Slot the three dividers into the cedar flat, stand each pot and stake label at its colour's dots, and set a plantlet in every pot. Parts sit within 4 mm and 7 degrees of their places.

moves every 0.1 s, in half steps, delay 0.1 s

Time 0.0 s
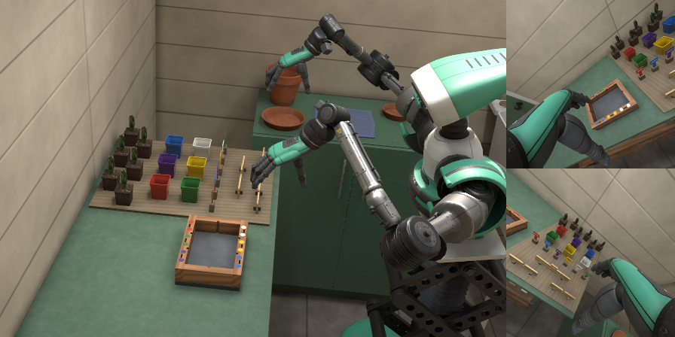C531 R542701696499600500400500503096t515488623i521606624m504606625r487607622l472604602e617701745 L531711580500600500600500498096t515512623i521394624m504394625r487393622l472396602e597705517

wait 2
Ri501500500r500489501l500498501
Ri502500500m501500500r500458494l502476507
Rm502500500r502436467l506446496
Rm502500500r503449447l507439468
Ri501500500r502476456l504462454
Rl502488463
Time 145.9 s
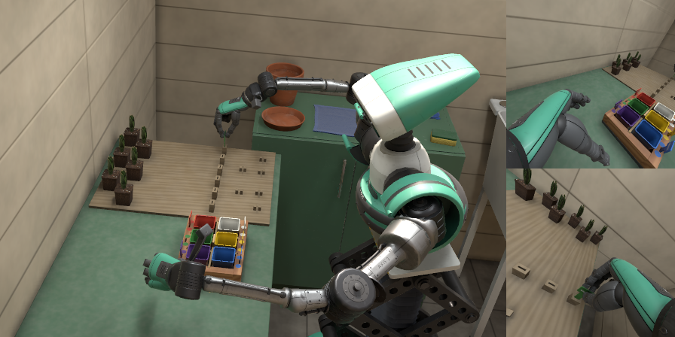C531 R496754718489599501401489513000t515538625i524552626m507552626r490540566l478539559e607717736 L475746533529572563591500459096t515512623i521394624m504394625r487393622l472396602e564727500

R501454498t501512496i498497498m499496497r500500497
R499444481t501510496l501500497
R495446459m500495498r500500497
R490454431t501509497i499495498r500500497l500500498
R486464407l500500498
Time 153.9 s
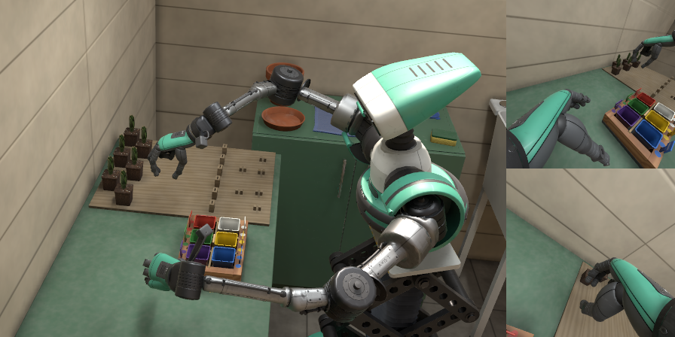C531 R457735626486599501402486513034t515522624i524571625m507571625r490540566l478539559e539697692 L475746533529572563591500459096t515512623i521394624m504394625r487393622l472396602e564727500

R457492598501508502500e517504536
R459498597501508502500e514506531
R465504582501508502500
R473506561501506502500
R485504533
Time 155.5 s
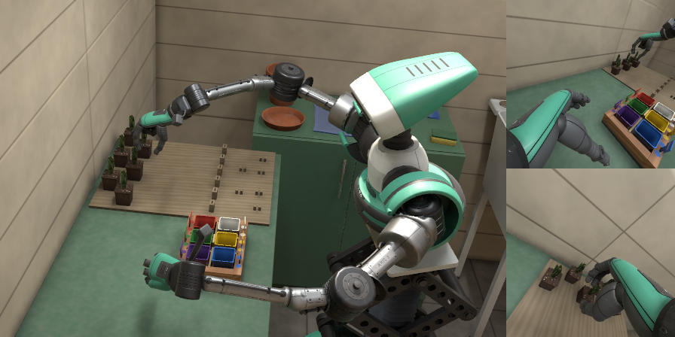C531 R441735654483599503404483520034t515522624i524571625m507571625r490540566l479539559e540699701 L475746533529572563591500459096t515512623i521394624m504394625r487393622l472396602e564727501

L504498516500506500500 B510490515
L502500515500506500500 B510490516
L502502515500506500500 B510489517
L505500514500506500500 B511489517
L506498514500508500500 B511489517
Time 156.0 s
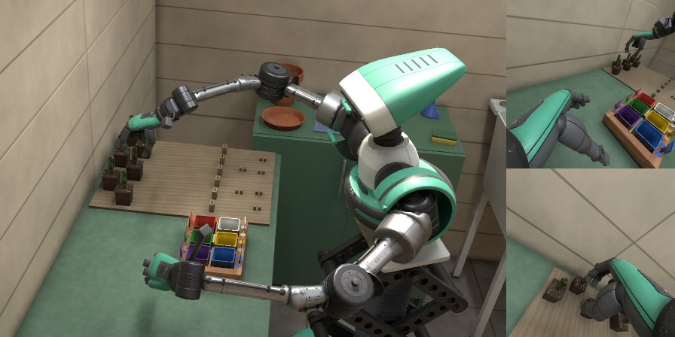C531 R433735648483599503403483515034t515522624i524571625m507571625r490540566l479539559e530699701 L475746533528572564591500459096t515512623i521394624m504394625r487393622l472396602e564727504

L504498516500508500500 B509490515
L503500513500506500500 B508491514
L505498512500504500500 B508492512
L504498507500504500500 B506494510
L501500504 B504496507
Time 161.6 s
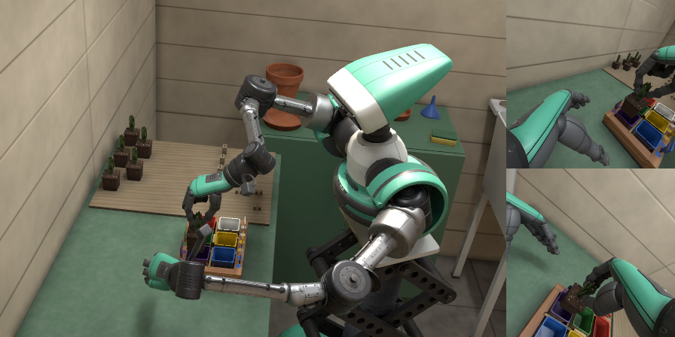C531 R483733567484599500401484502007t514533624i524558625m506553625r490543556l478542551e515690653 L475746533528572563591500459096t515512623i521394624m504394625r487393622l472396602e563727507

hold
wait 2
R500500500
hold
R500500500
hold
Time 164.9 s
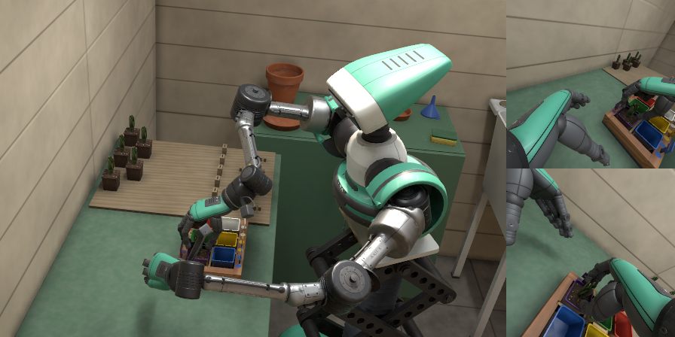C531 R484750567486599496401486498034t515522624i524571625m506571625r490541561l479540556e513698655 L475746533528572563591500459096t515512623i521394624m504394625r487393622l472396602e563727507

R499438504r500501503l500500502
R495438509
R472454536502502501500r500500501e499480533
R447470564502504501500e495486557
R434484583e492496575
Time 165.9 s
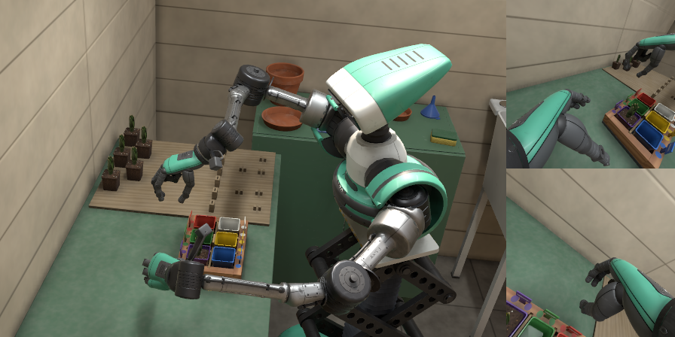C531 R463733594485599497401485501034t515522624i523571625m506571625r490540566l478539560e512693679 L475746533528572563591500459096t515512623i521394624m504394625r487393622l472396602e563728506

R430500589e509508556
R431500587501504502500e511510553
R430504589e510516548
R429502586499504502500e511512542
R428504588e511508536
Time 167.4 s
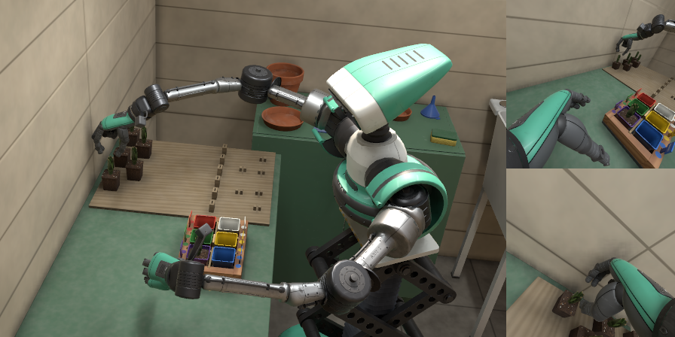C531 R413742658483599502402483509034t515522624i523571625m506571625r490540566l478539560e517703702 L475746533528572563591500459096t515512623i521394624m504394625r487393622l472396602e563727507

R500498500
hold
R500502500t500502500i500497500m500498500
R501516498t500504500i500495500m500496500
R501530498
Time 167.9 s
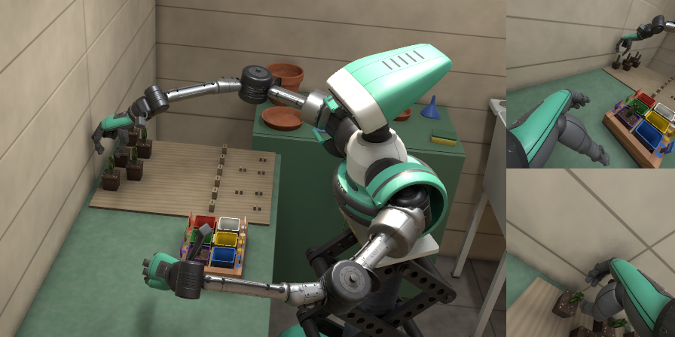C531 R413742658483598502402483509032t515523624i523570625m506570625r490540566l478539560e517703702 L475746533528572563591500459096t515512623i521394624m504394625r487393622l472396602e563727507

R500538500t500504500i500495500m500496500
R500538500t500503500i500495500m500496500
R500530500t500503500i500495500
R500518500t500503500i500495500m500496500
R502510501t500504500i500495500m500496500
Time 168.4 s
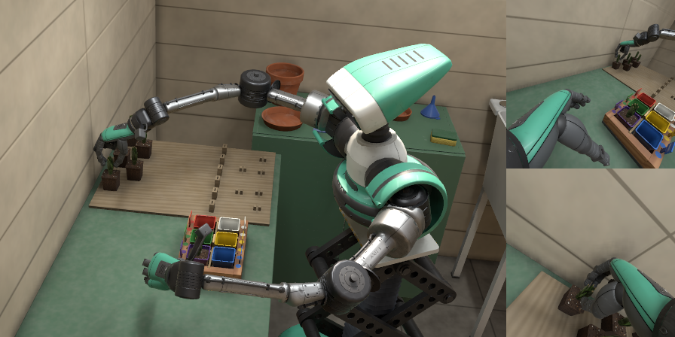C531 R413751657483598502402483509020t515528624i523562625m506564625r490540566l478539560e517707703 L475746533528572563591500459096t515512623i521394624m504394625r487393622l472396602e563727507

Rt500504500i500495500
Rt500501500i500495500m500496500
Rt500499500i500499500m500496501
hold
Ri500501499m500495500
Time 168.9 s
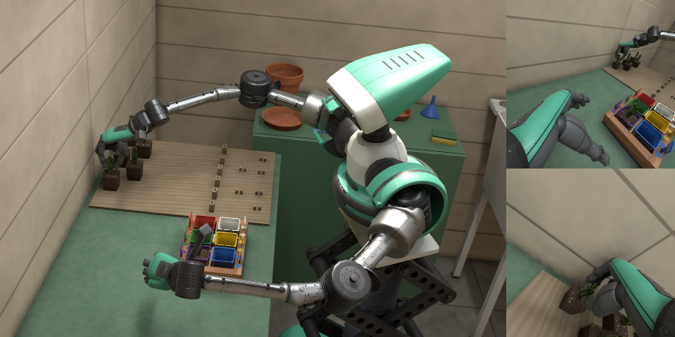C531 R413752657483598502402483509014t515529625i524558626m506558625r490540566l478539560e517707703 L475746533528572563591500459096t515512623i521394624m504394625r487393622l472396602e563727507

Rm500494500
Rm500494500
Rt500504499i500498500m500499499
R500494500t500509498i499496499m500499498r500500498l500500498
R500474500t500507499r500500497
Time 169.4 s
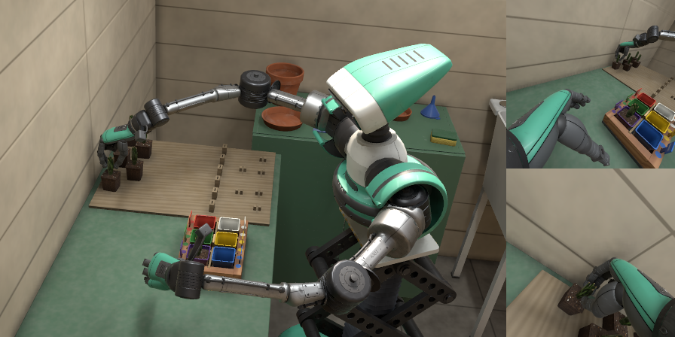C531 R413752657483598502402483509010t515530624i524558625m506553625r490540566l478539560e517707703 L475746533528572563591500459096t515512623i521394624m504394625r487393622l472396602e563727507

R504450495l501500497
R525440476t501505499i499496499r500500497e504472501
R548440453t501506498i499495499m500498499r500500497l501501498e505470504
R563446436500498500500t502508498l500500498e504474501
R569454428t502508498i499494498m500497499r500500497l500500498e503474497
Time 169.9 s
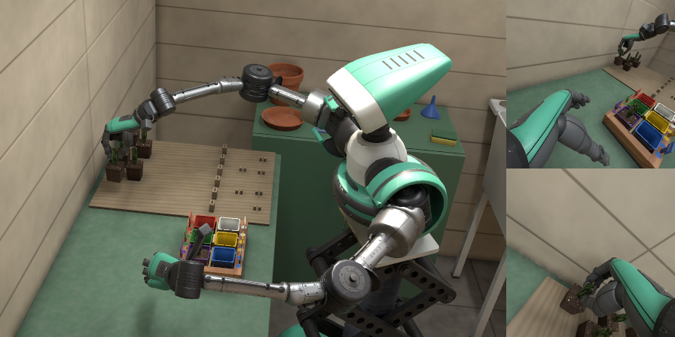C531 R420739651482598501402482509008t515532624i523558626m506553624r490540561l479540556e518702703 L475746533529572563591500459096t515512623i521394624m504394625r487393622l472396602e563727507

R573454422501498498500t502510498l500500498
R575460421501498498500t501510497i499493497r500501497l500501498
R575460421t501511497i499492498m500496499l500501498
R577464422501498498500m500496498l500501498e495472474
R578464420t502511497r499501498e496470468
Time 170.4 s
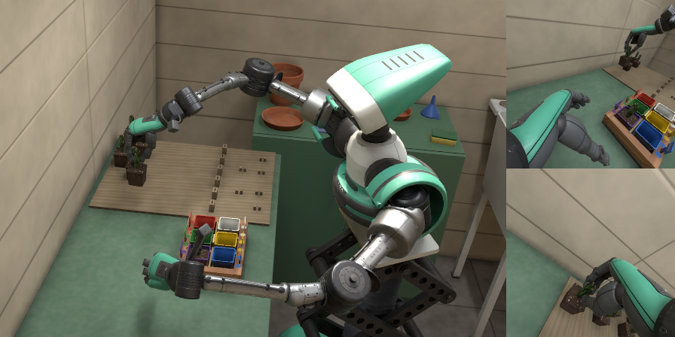C531 R439729630482598501402482507007t515533624i524557626m506552625r490541558l478541553e518696701 L475746533529572563591500459096t515512623i521394624m504394625r487393622l472396602e563728506

R578468420501498498500e494472461
R578472420499496498500e493476457
R576472419r500502499l500501499e493474448
R578474420e494476445
R578474418500498500500e497474441
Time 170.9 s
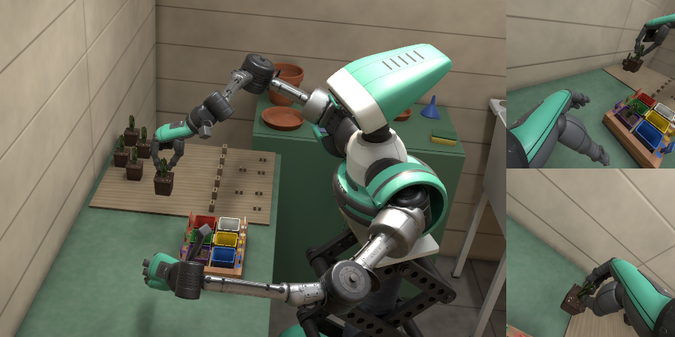C531 R459721608483599500402483505007t515532624i524557626m507552624r490542556l478542551e516689690 L475746533529572563591500459096t515512623i521394624m504394625r487393622l472396602e563728507

R580482418e499476435
R578484418501498498500e502476430
R578490420501498498500
R578496420500498500500
R578504418500496500500
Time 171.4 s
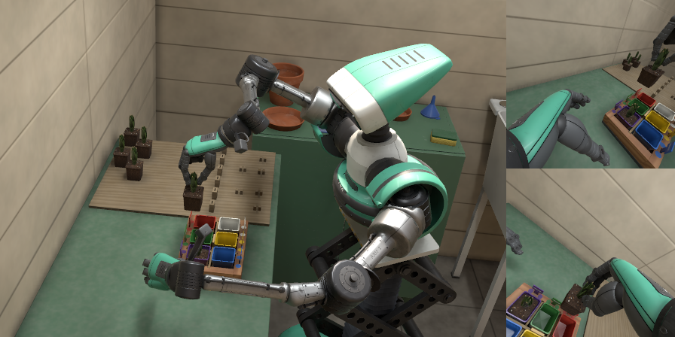C531 R481717586484599500401484503007t515532624i524557626m507552624r490543556l478542551e516683672 L475746533529572563591500459096t515512623i521394624m504394625r487393622l472396602e563727507

R578518420e512496425
R571542428498498499500e513502431
R558560441498498499500
R537568464
R516564486
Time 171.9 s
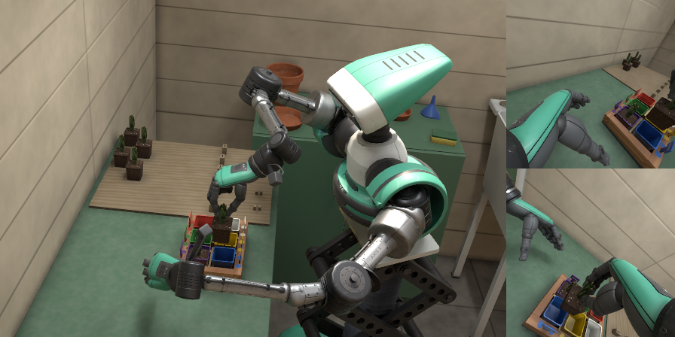C531 R498727566484599500401484501007t515532624i524557626m507552624r490543556l478542551e518683652 L475746533528572563591500459096t515512623i521394624m504394625r487393622l472396602e563727507

R505540497
hold
hold
hold
Rt503511497i498492497m499497499
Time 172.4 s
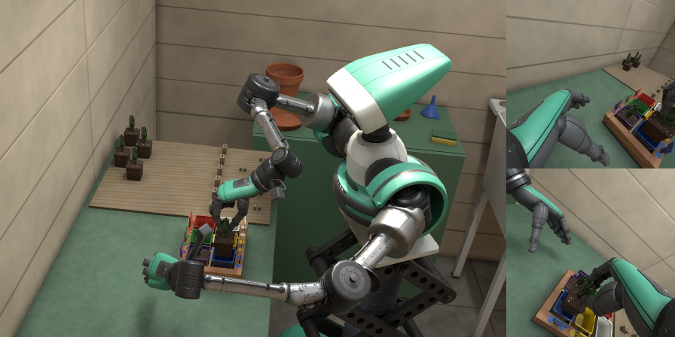C531 R499734565484599499401484501007t515532624i524557626m507552624r490543556l478542551e517687650 L475745533528572563591500459096t515512623i521394624m504394625r487393622l472396602e563727507

hold
hold
R499498502
hold
Rm500499500
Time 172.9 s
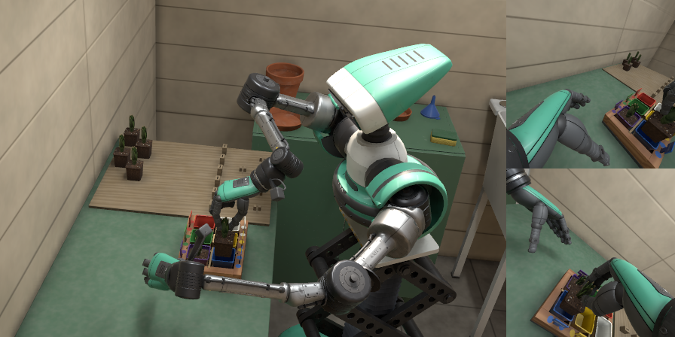C531 R499734566484599499401484501007t515532624i524557626m506551624r490543556l478542551e517687650 L475746533528572563591500459096t515512623i521394624m504394625r487393622l472396602e563727507

hold
hold
R501502502496498501500
R502510507491496502500
R504522507491496502500
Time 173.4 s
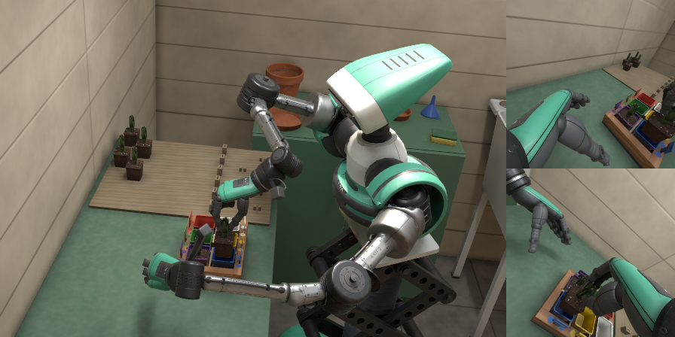C531 R499734566484599497401484500007t515532624i524557626m506551625r490543556l478542551e517687651 L475746533528572563591500459096t515512623i521394624m504394625r487393622l472396602e563727507

R503532505494496500500
R501546502e493512502
R500554500
R500552500
R500544500
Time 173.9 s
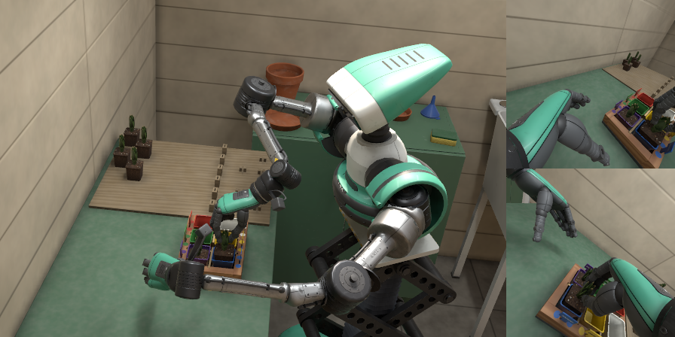C531 R500746566484598493401483499007t515532624i524557626m506551625r490543556l478542551e515691653 L475746533528572563591500459096t515512623i521394624m504394625r487393622l472396602e563727507

R502526501
hold
hold
hold
Rt501511497i498491496
hold
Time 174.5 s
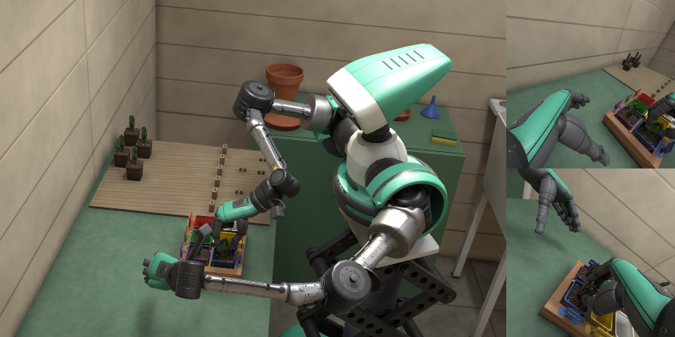C531 R500750566483598493401483499007t515533624i524557626m506551625r490543556l478542551e514694653 L475746533528572563591500459096t515512623i521394624m504394625r487393622l472396602e563727507

Rt501505499i499495499
R500498500t501500500i500500501m500499500
Rt500499500i500501500m500501500
Rt500498500i500502500m500502500
Rt500498500m500503500
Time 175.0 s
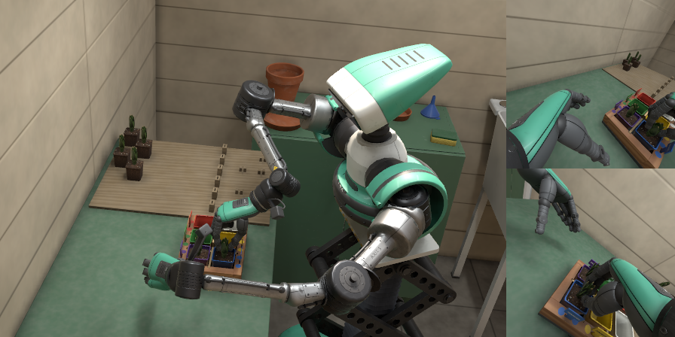C531 R500750566484598493401483499009t515531624i524559627m506551625r490543556l478542551e514694653 L475746533528572563591500459096t515512623i521394624m504394625r487393622l472396602e563727507

Rt500497500i500503500m500504500
Rt500493500i500509499m500513500r500498504l500498503
Rt500490500i500512499m500517500r500499504l500499503
Rt500493500r500498507l501498506
Rt500498500i500504500l501500504
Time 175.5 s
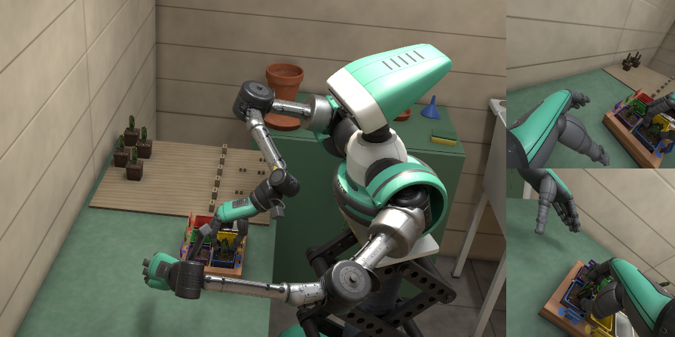C531 R500750566484598493401483499031t515522624i524569625m506567625r490542559l478541553e514694653 L475746533528572563591500459096t515512623i521394624m504394625r487393622l472396602e563727507

R500486500r500500504l500500503
R500464500r500500502l500500502
R500446500m501500500r500500502
R499440502499502502500
R489446518r500500502l500500501e505472520
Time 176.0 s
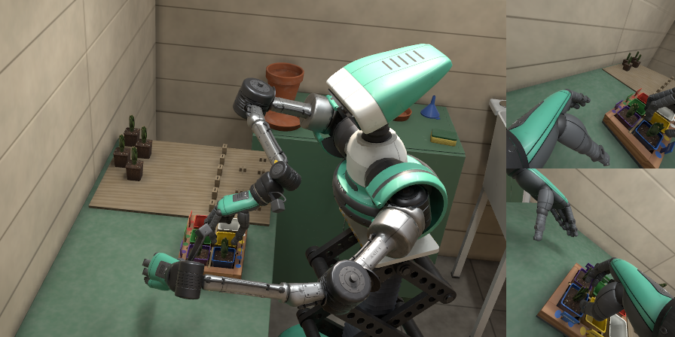C531 R500744566484598493401483499034t515522624i524571625m506571625r490541564l478540558e515692653 L475746533528572563591500459096t515512623i521394624m504394625r487393622l472396602e563727507

R469460543e497478549
R454474568502502499500l501499501e490490574
R444486584e489502586
R441490588502502501500e494502590
R441494588502502501500e500506585
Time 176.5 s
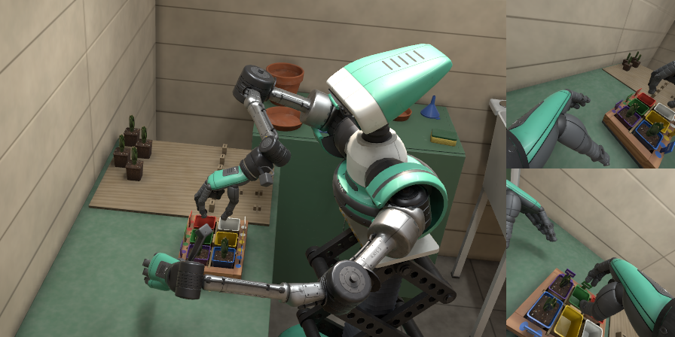C531 R491734579483598494401483500034t515522624i524571625m507571625r490541566l479539559e514688667 L475746533528572563591500459096t515512623i521394624m504394625r487393622l472396602e563727507

R441494586502504499500e504508584
R441498588e508514585
R441498588502502501500e513512580
R441500588502502501500e517514575
R441498588502504501500e520512570
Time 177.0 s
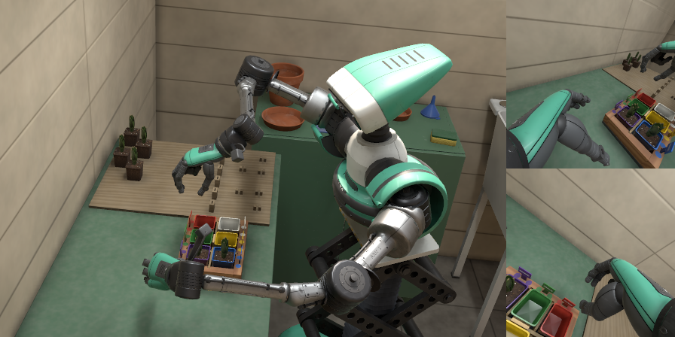C531 R473733606483598496401483502034t515522624i524571625m507571625r490541566l479539559e517691694 L475746533528572563591500459096t515512623i521394624m504394625r487393622l472396602e563728507

R441500588
R441500588502502501500
R441504588502502501500
R439502587502504501500e524516548
R439504587e524512542
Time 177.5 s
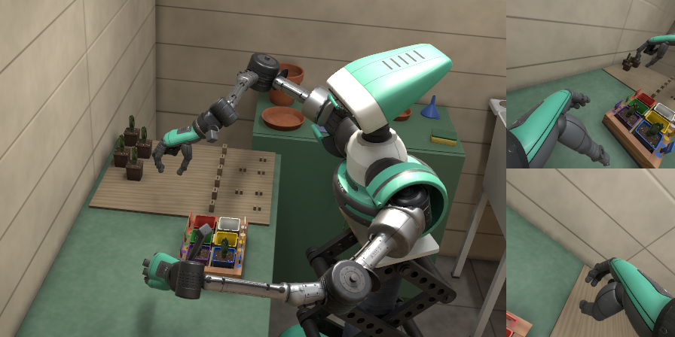C531 R457734630483598498402483504034t515522624i524571625m507571625r490541566l479539559e523696710 L475746533528572563591500459096t515512623i521394624m504394625r487393622l472396602e563727507

R441504586502502501500e523514537
R443506586502504501500e520516532
R441506586e517514528
R439506587502502501500e516512523
R441510588502502501500e515514521
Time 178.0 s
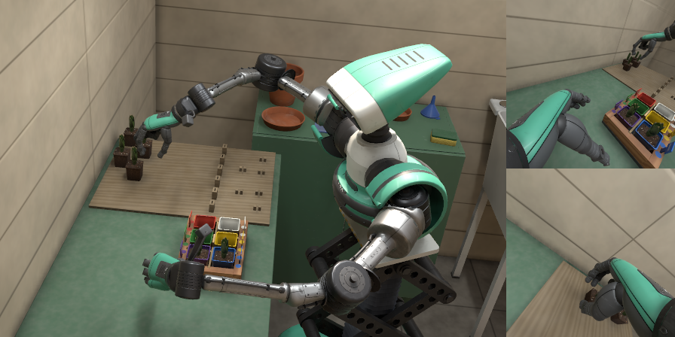C531 R443735651483599500402483507034t515522624i524571625m507571625r490541566l479539559e528699718 L475746533528572563591500459096t515512623i521394624m504394625r487393622l472396602e563728506

R443514586502504501500e510516515
R451520574e508510510
R463528552e503508505
R479524530e503510505
R492512512
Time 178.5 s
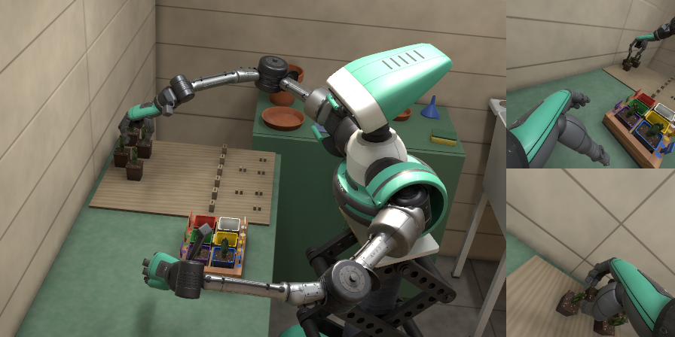C531 R429741672484599501402484508034t515522624i524571625m507571625r490541566l479539559e530703721 L475745533528572563591500459096t515512623i521394624m504394625r487393622l472396602e563727507

hold
hold
hold
hold
R501516498t500503500i500497500m500498500
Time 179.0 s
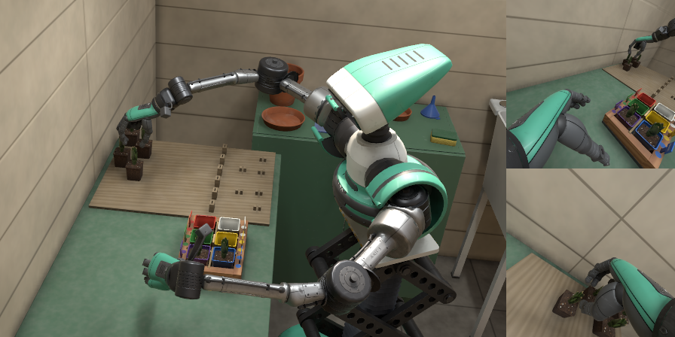C531 R428741673483599501402483508034t515522624i524571625m507571625r490541566l479539559e530703721 L475745533528572563591500459096t515512623i521394624m504394625r487393622l472396602e563727507

R501534498500502500500t500505500i500495500m500495500
R500542500t500505500i500495500
R500538500t500505500i500495500m500495500
R502530501t500505500i500495500m500495500
R502520501t500504500i500495500m500495500
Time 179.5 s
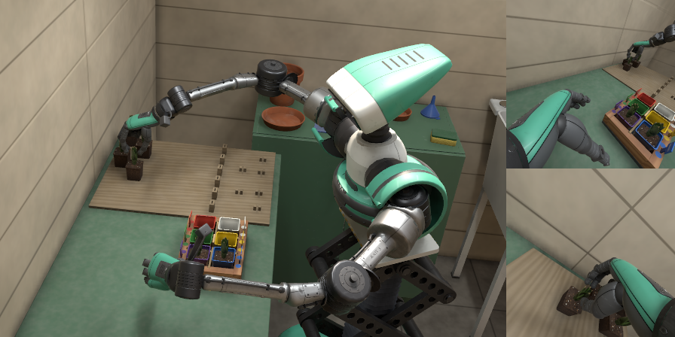C531 R428749673483599502402483509023t515527624i524566625m507566625r490541566l479539559e529705721 L475746533528572563591500459096t515512623i521394624m504394625r487393622l472396602e563727507

Rt500504500i500495500m500495500
R500502500t500505500i500495500m500495500
Rt499500500i500494500m500495500
Ri500499500m500495500
Rt500500499m500495500
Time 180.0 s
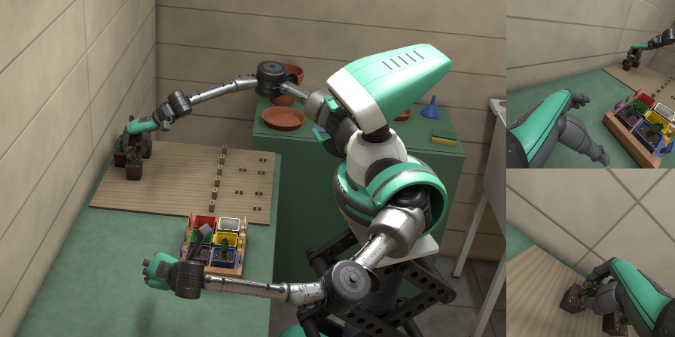C531 R428752673483599502402483509013t515531625i524559626m507559625r490541566l479539559e530706721 L475746533528572563591500459096t515512623i521394624m504394625r487393622l472396602e563727507

Rt501503499i499499499m500499499
Rt501508499i499495499m499499499r500500499
Rt501511497i499493498m499497498r500500497l500500498
Rt501510498m499497499
R500496500t501505499i499495499m500499500r500500497l501500497
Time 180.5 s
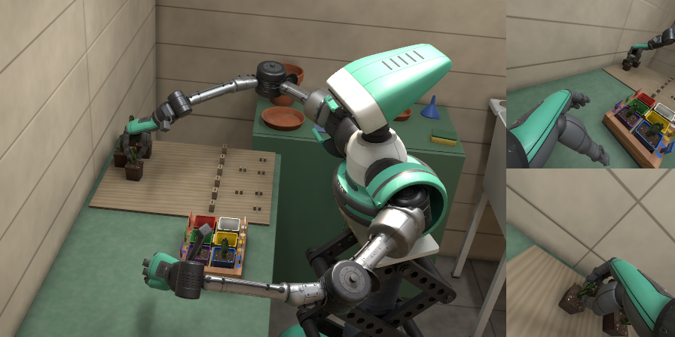C531 R428752673483599502402483509009t515532624i524558626m506555625r490541565l479539559e529706721 L475746533528572563591500459096t515512623i521394624m504394625r487393622l472396602e563727507

R500474500t501506499i499494499r500500497
R503450497t501507498i499493498m500499499r500500497l501500498
R514440479t502508498r500500497l500500498
R528442458500498500500r500500497l500500498e498476493
R543452435t502509498l500500498e496474491
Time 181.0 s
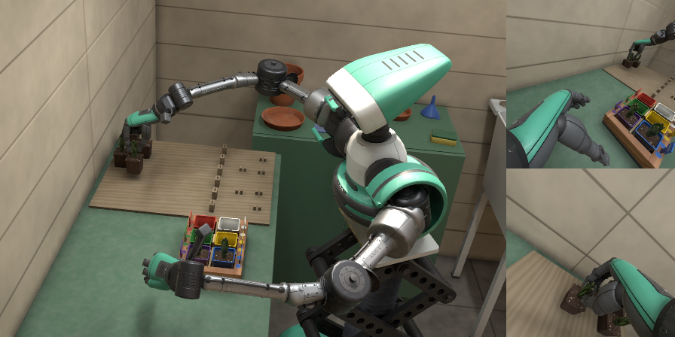C531 R429744671483599501402483509008t514533624i525557626m506554624r490540561l479539555e530704721 L475746533529572563591500459096t515512623i521394624m504394625r487393622l472396602e563727507

R554462417500498500500t502510497i498493497r500501497l500501498e490478483
R558472408t502511496i498492497m500498499e485480479
R559472406500498500500l500501499
R561478407501496498500r499501499l500501499
R561478407t503511497
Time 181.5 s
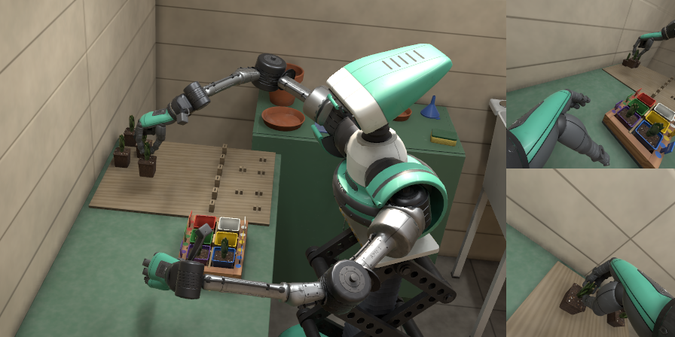C531 R443734650483598501402483508007t514534624i525558626m506554624r490541557l479540552e527698716 L475746533529572563591500459096t515512623i521394624m504394625r487393622l472396602e563727507

R561482407501498498500e477474454
R561484407501498498500i497491497r500501499l500501499e478470451
R561484407498496499500e478474444
R563486407e479476440
R561488407501498498500
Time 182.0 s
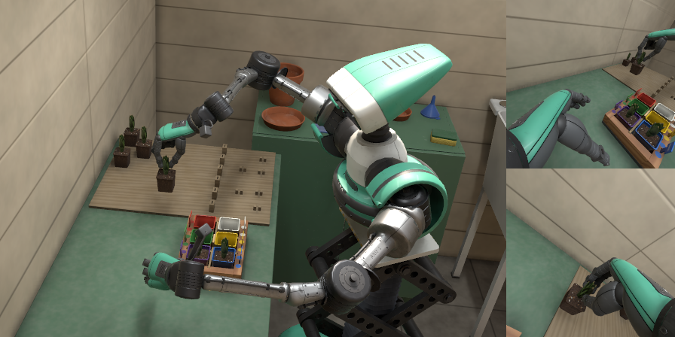C531 R461729622483599500402483505007t514534624i524558626m506554624r490543556l478542551e519691700 L475746533529572563591500459096t515512623i521394624m504394625r487393622l472396602e563728506

R561488405501498498500
R561494405500496500500
R561496405e489480418
R563502407499496498500e493484413
R560510411e495492418
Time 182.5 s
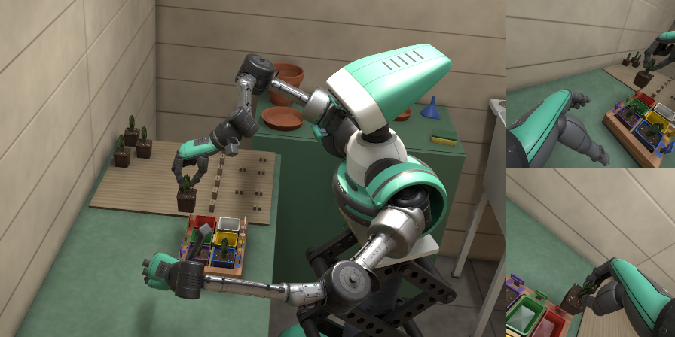C531 R475728598484599500401484503007t514534624i524558626m506554624r490543556l478542551e515687683 L475746533529572563591500459096t515512623i521394624m504394625r487393622l472396602e563728506

R543526433e497502437
R525538461
R511528484
hold
hold
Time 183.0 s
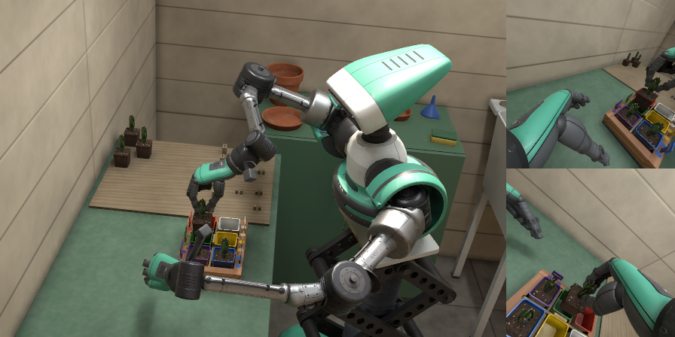C531 R485734583485599499401485502007t514534624i524558626m506554624r490543556l478542551e514687669 L475746533529572563591500459096t515512623i521394624m504394625r487393622l472396602e563728506

R501498502i498490496m500499500
R502500501499498502500
R501504502496498505500
R502510507492500506500
R504522507493500504500
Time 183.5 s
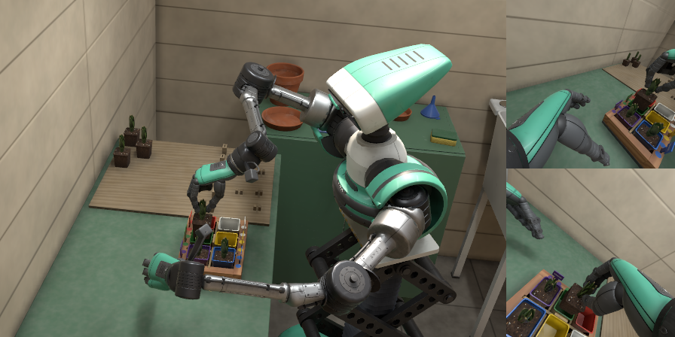C531 R485734583483599498401483501007t514533624i524558626m506554624r490543556l478542551e514688669 L475746533528572563591500459096t515512623i521394624m504394625r487393622l472396602e563728506

R503534503
R502546501
R502554501499500502500e495516495
R502550501
R502540501t502509498i499491497m501500500
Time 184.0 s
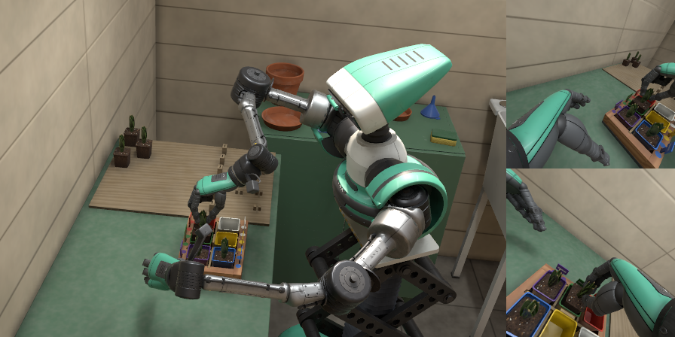C531 R485745584481598495402481501007t514533624i524558626m506554624r490543556l478542551e512692671 L475746533529572563591500459096t515512623i521394624m504394625r487393622l472396602e563727507

R502524501t502507498i499492497m500501500
hold
R500500500
hold
Rt502506499i498494498
Rt501502499i499498499
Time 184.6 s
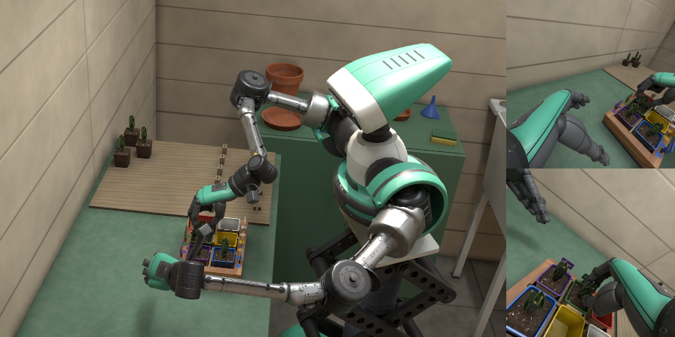C531 R485750584480598495402480501008t514533624i524558626m506555624r490543556l478542551e512694670 L475746533528572563591500459096t515512623i521394624m504394625r487393622l472396602e563727507

R500498500t500499500i500501500
Rt500499500m500502500
Rt500498500i500502500m500503500
Rt500497500i500502500m500503500
Rt500494500i500507500m500508501r500499501l500499501
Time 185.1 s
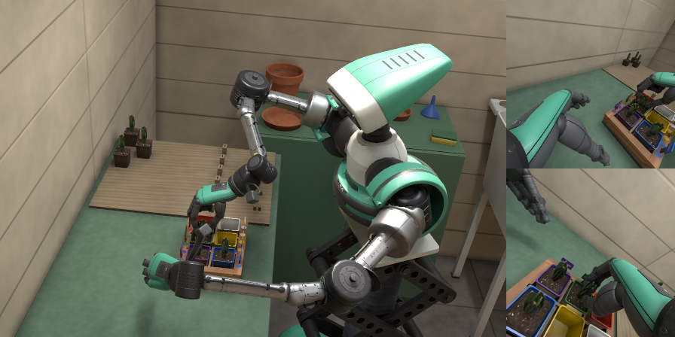C531 R485750584480598495402480501012t514531624i524560626m506557624r490543556l478542551e512694670 L475746533528572563591500459096t515512623i521394624m504394625r487393622l472396602e563727507

Rt501490500i500511500m500513501r500497503
Rt501493501r500498506l501498505
Rt501496500m500507500l501499503
R502494501r500500503l501499506
R502474501r500500502
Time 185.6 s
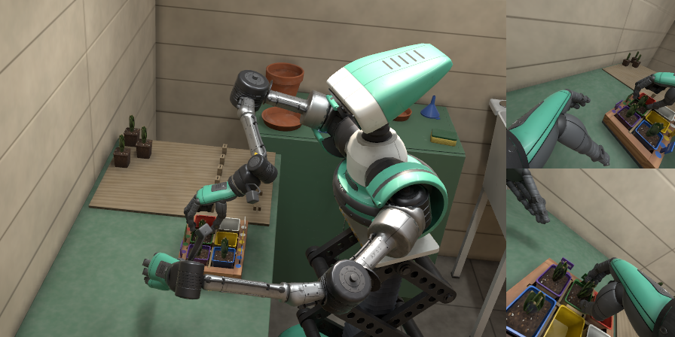C531 R485750584480598495402480501033t515522625i524571626m506570625r490540561l478540555e512694670 L475746533528572563591500459096t515512623i521394624m504394625r487393622l472396602e563727507

R499454502r500500502l500499504
R499444502m500501500r500500502l500500502
R497442503r500500502e509472511
R480452528r500500502
R462466556501502498500
